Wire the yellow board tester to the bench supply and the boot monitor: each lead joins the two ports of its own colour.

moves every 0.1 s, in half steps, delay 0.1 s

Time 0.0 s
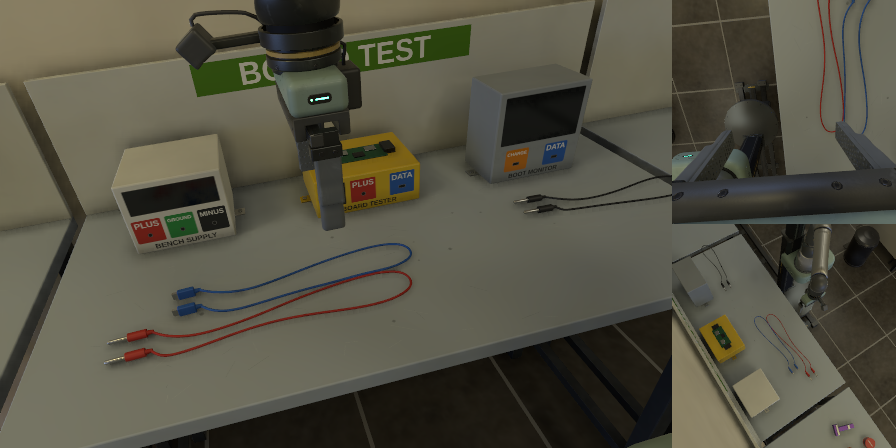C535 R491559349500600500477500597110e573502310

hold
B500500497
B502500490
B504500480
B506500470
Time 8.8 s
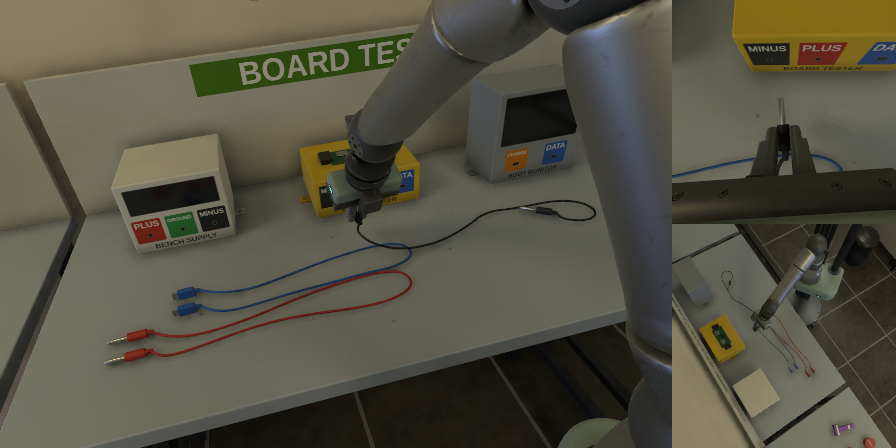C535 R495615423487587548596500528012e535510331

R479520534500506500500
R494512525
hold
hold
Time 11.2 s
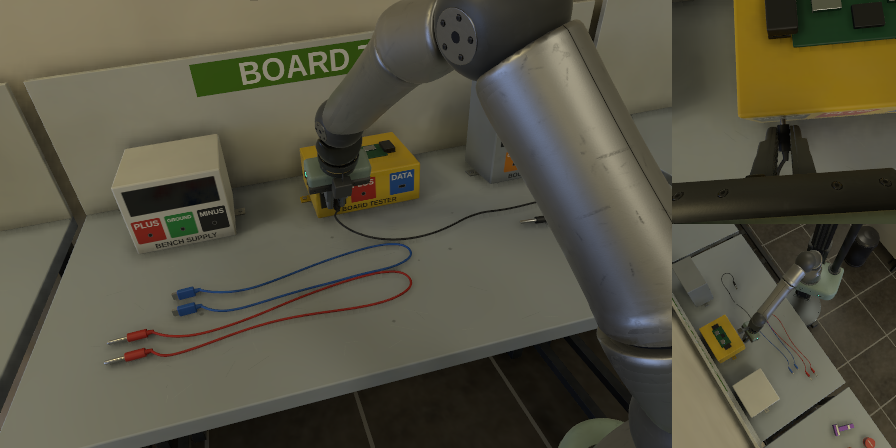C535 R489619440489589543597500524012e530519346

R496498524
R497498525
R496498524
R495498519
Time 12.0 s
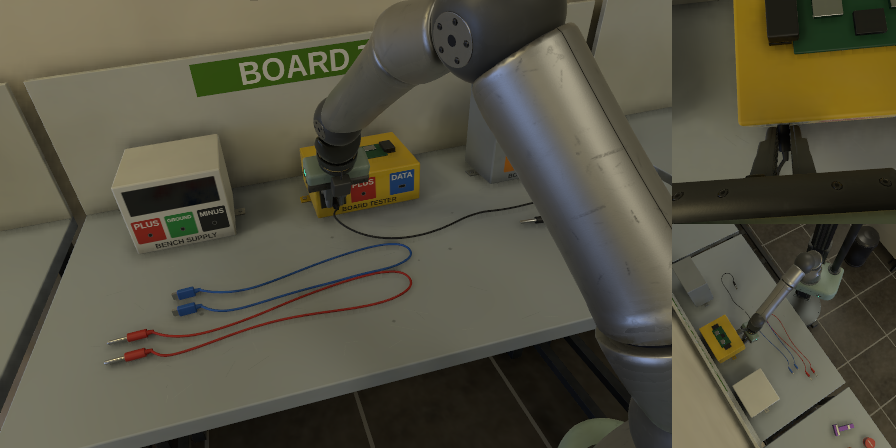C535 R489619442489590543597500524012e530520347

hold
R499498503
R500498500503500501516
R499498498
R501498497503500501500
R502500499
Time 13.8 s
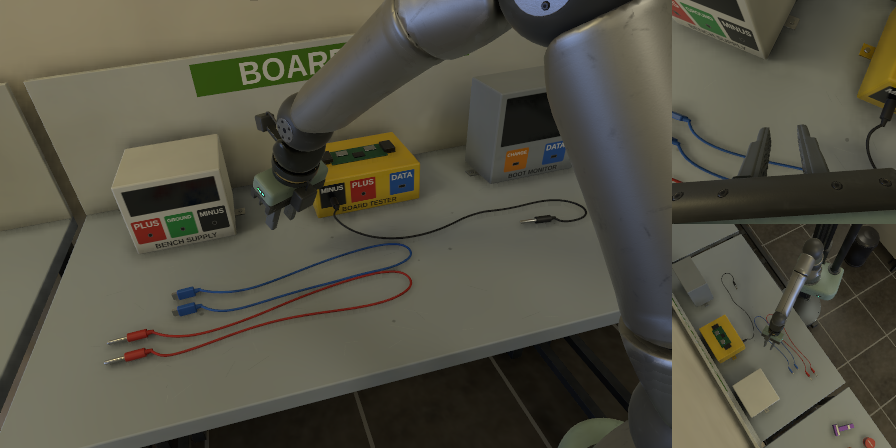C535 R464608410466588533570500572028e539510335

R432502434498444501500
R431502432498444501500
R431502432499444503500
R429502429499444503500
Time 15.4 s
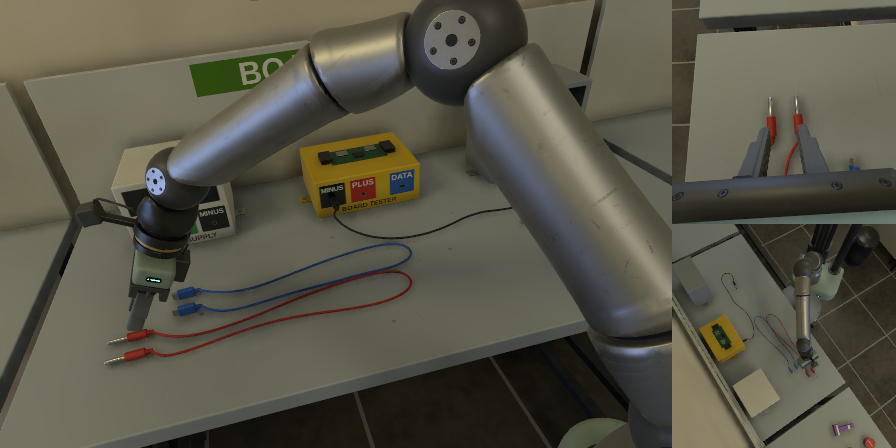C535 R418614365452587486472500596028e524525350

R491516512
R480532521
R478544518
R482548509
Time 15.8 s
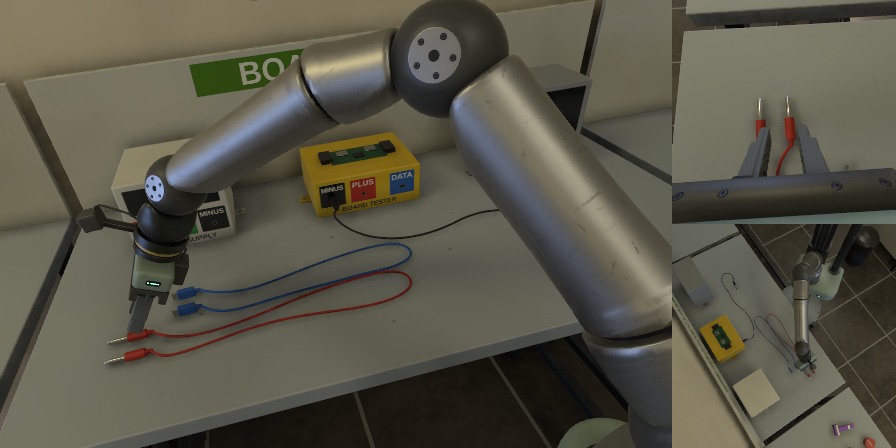C535 R415619368452587486472500596028e522528352

R489540505
R492526502501502502500
R497512499
R500504500
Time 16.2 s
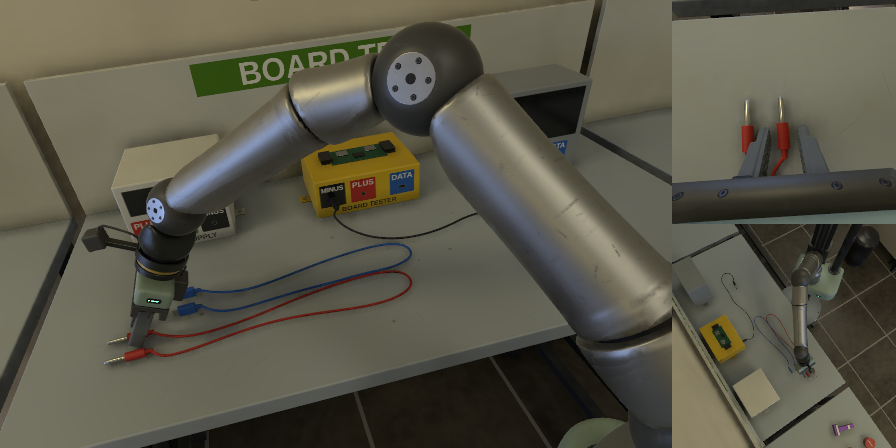C535 R413627368452586486472500596028e518534354

hold
R500500500500500500472
hold
hold
hold
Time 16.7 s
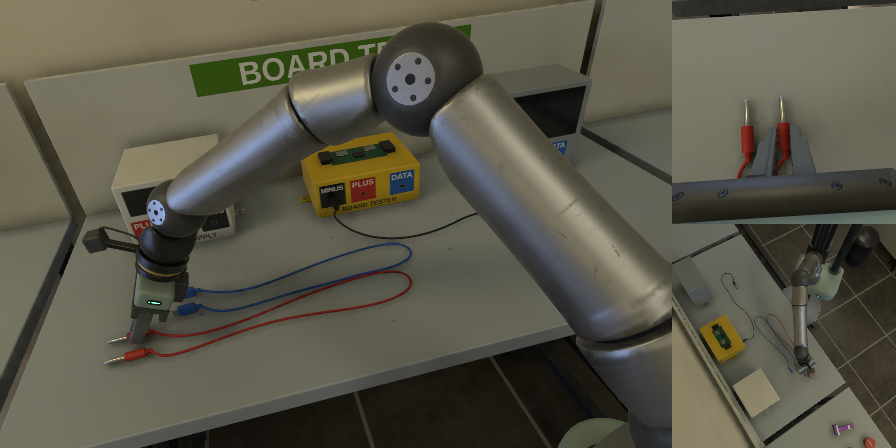C535 R413627368452586486472500596012e518534355

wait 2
R508478505
R519454512500502500500
R538440524500508500500
R556442534500518500500
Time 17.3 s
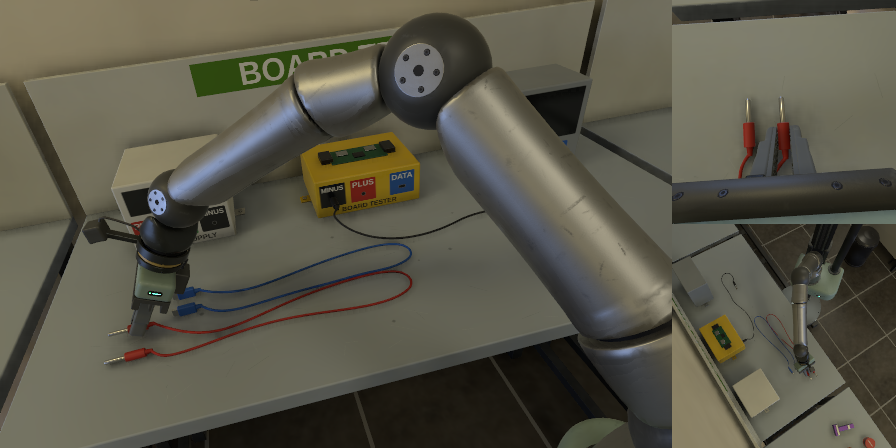C535 R416620370451586487474500597012e523528353

R574456544500528500500
R587474550500534500500
R592490552500540500500
R595498552499544498500
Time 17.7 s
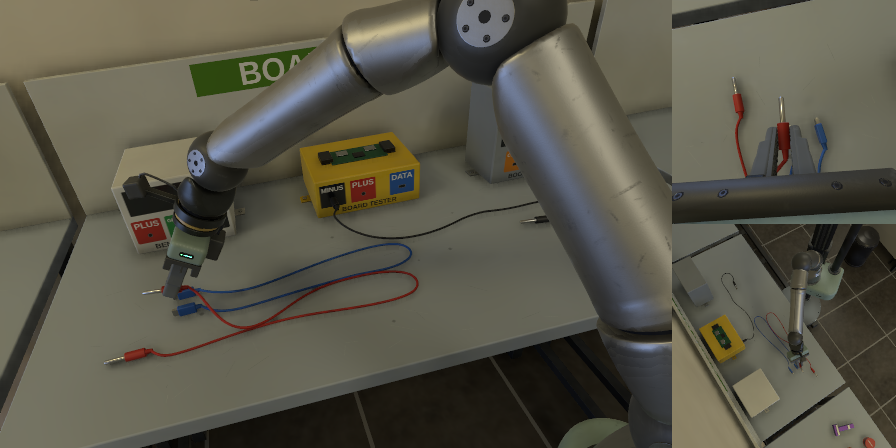C535 R430612379450586497492499600012e533520349

R593502553499550498500
R594502555500554500500
R595502552500554500500
R592502552500556500500
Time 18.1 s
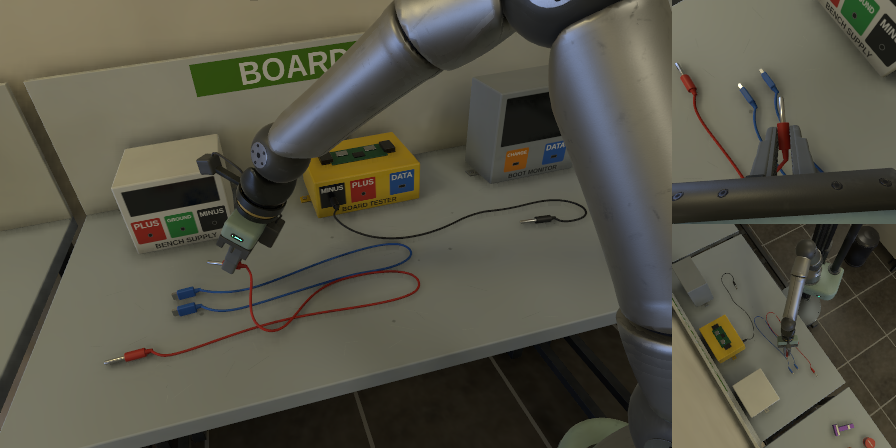C535 R451612391452586515530500595012e542511341

R592502552502556499500
R594500551502556499500
R595502552500554500500
R596502554499554498500
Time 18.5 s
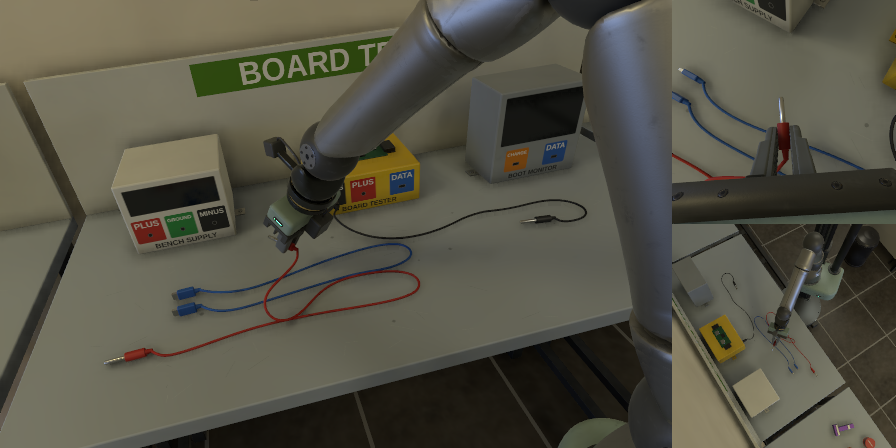C535 R474613404464586536571500571012e544507330

R598502553501550497500
R598502553502546499500
R592506559502540499500
R582510562499534498500
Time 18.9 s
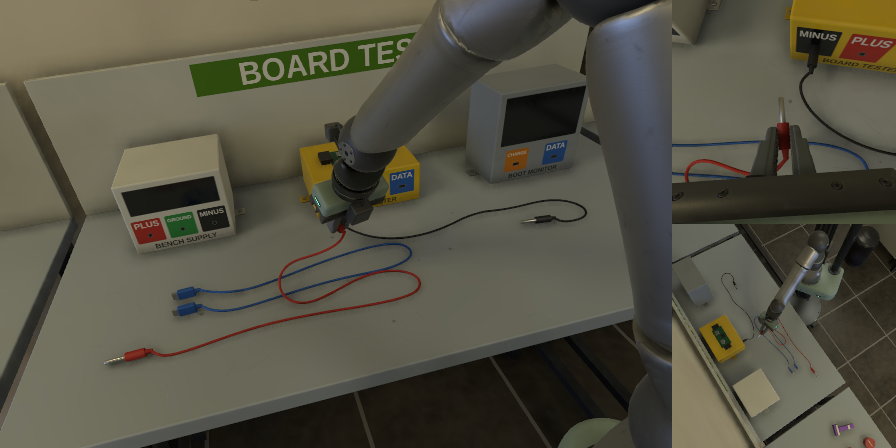C535 R496613416479586547592500540012e543506328

R557516564500526500500
R533520562500516500500
R511522552500508500500
R497518537
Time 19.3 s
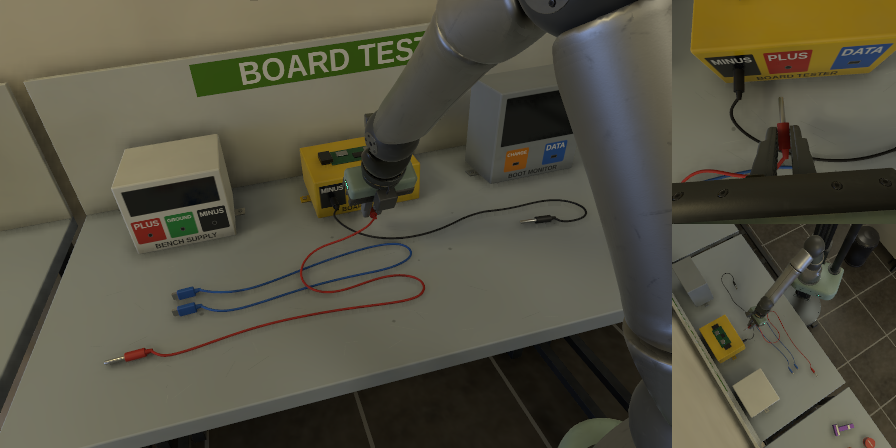C535 R507617430488586549597500524012e539511336

R495510519
hold
hold
hold
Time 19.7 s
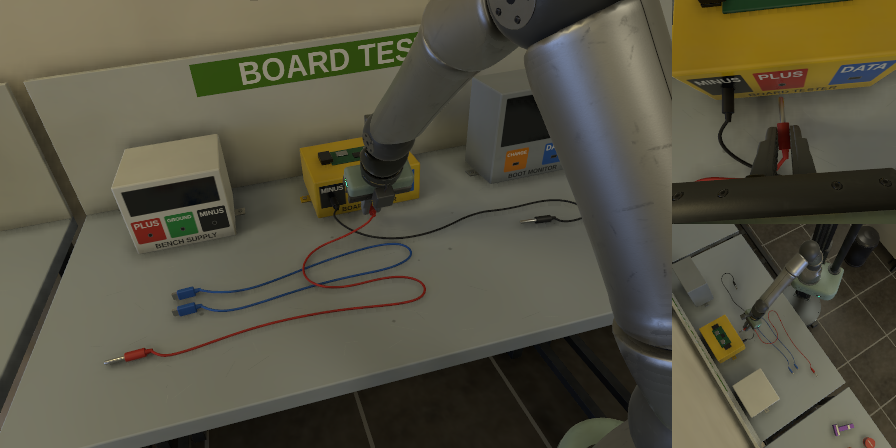C535 R506619434488586549597500523012e538512339

R499500503
R500498507
R501498509
R502498511502500499500
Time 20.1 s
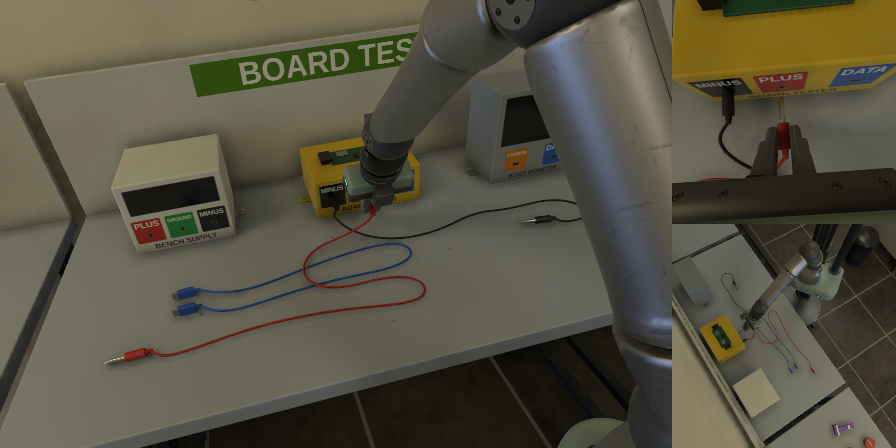C535 R506619435488586549597500523012e538512339

R499498510
R499500510
R498500513
R497500518
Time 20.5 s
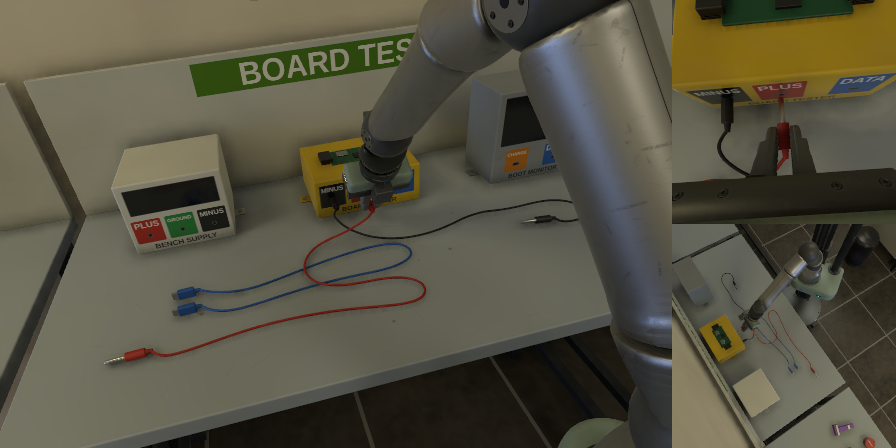C535 R506618437488586550597500523012e537513340

R495500519
R495498519500500500500
R496500516
R495500519
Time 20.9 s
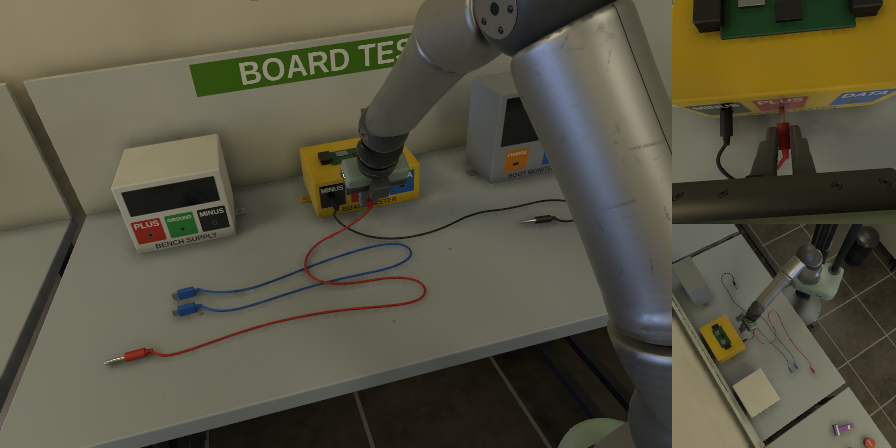C535 R505619441489586549597500523012e537514343

R495500522
R495500519
R494500525
R493500530
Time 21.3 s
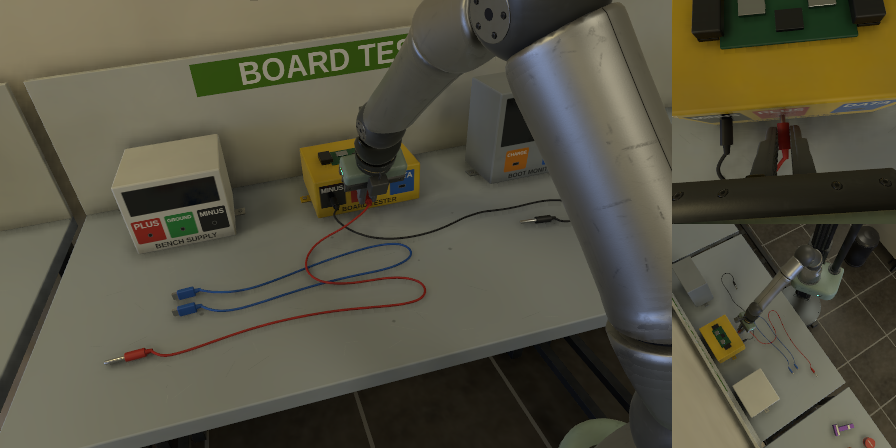C535 R505619443489587548597499523012e536516345

R494500529
R493500527
R495500522
R497500518
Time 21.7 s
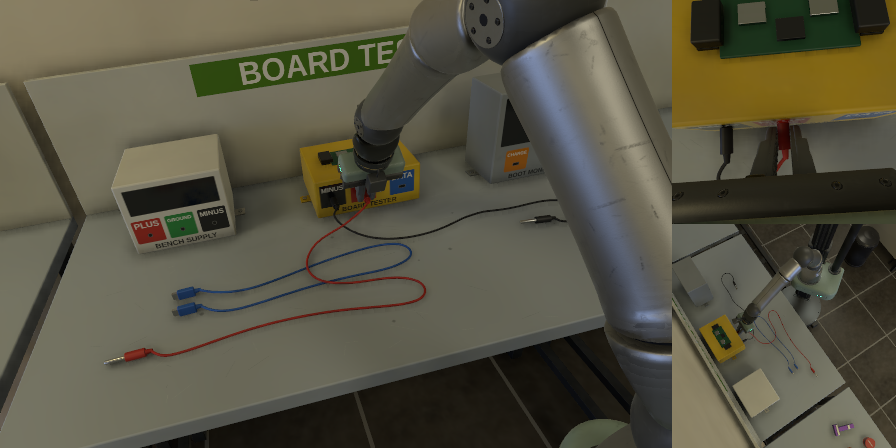C535 R504619445489588547597499523012e536517347

R497500511
R497498507
R499498505
hold
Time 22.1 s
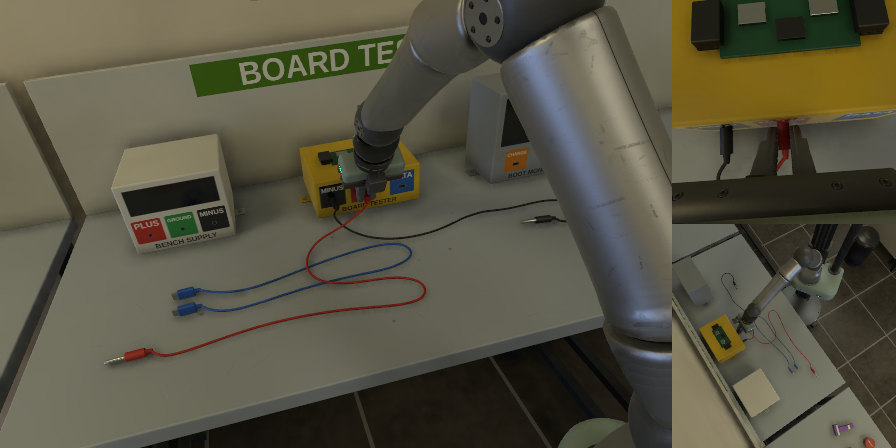C535 R504619445489587548597500523012e536517346

hold
R499498503
R499498498503500501516
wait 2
R502500499
R502498496
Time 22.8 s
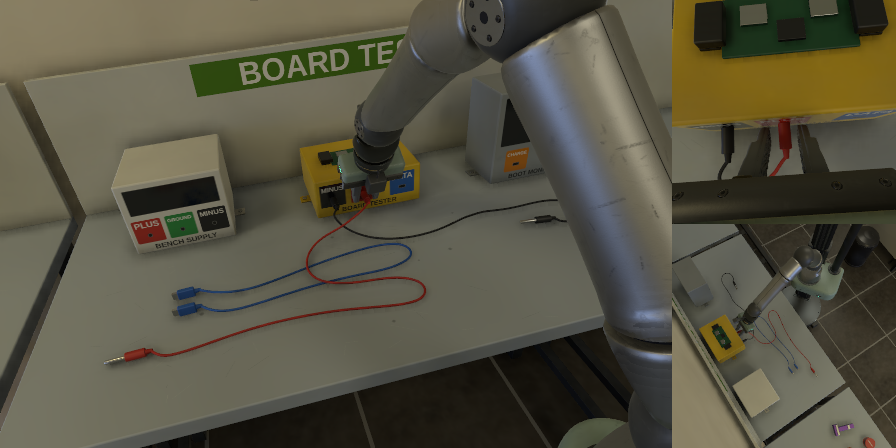C535 R504618445489586549597500523028e536516346

R503482489
R499464475500498500500
R480454456500488500500
R458456442500476500500
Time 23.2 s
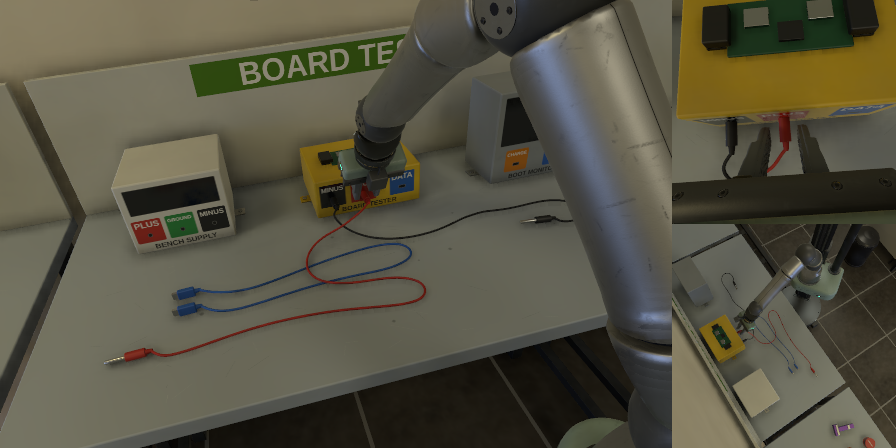C535 R504613441488586549597500525028e539512340

R437472438500462500500
R423488439500452500500
R422496444500448500500
R426500447498448501500
